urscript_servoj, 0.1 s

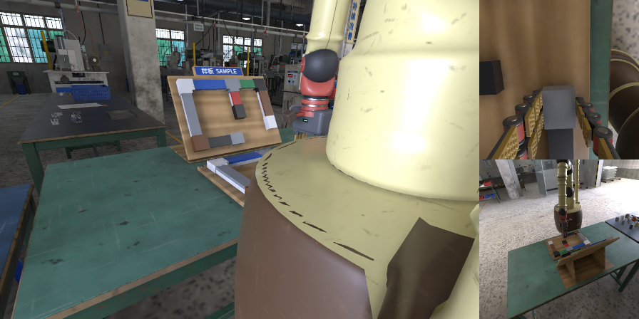R joints 50 4 52 110 1 14 54, 263 -279 42, 0 0 -100, -97 26 0, 41. Torso joints 288. Base. Camera 9 290 307, 61 -71 -36, -75 -66 2
servoj([0.8786, 0.0728, 0.9130, 1.9179, 0.0093, 0.2367, 0.9465])
rq_move(175)
set_torso([0.288])
set_base([0.000, 0.000, 0.0000])

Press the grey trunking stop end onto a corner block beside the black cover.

servoj([0.8772, 0.0778, 0.9177, 1.9159, 0.0079, 0.2289, 0.9492])
rq_move(193)
set_base([0.000, 0.000, 0.0002])
